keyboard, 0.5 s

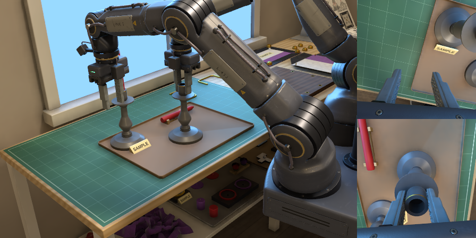R -11 493 1269, 0 100 0, 73 0 -69, 31. L -211 462 1117, 1 100 0, 59 -1 80, 46. Base. Camera 668, -2 43 90, 100 5 0

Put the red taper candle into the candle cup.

R> r1 z19
